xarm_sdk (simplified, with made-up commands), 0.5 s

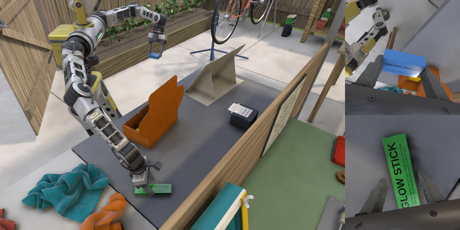R 426 -656 838, 31 2 -95, 4 -100 0, 56. L 383 162 1024, -16 -44 -88, 94 -34 0, 64. Base. Camera 521 -1191 1659, -1 77 -64, 100 2 0
right.set_servo_cartesian([425.5, -656.5, 838.1, -179.8, -18.3, 2.2])
right.set_gripper_position(431)
left.set_servo_cartesian([383.2, 162.1, 1024.4, 179.8, 28.2, 69.9])
left.set_gripper_position(498)
base.move(0.0, 0.0, 0.0)

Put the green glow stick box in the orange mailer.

right.set_servo_cartesian([431.4, -655.9, 819.3, -179.8, -20.1, 2.2])
right.set_gripper_position(408)
left.set_servo_cartesian([383.2, 162.3, 1024.4, 179.8, 28.2, 69.9])
left.set_gripper_position(476)
